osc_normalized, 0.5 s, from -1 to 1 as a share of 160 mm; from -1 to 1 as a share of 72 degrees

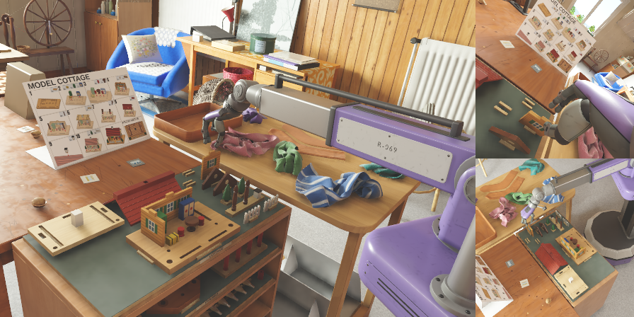R 840 209 145, 0 0 -100, 91 41 0, 27, tips 15 27 122, 24 68 123, 6 69 123, -9 31 78, -18 32 70. Base. Camera -299 714 692, 80 -42 -43, -42 -90 10

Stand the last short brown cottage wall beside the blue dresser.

[0.020, -0.018, -0.067, 0.000, 0.000, 0.000, 0.41, 0.000, 0.000, 0.000, 0.000, 0.000, 0.000, 0.000, 0.000, 0.000, 0.000, 0.000, 0.000, 0.000, 0.000, 0.000, 0.000, 0.000, 0.000]
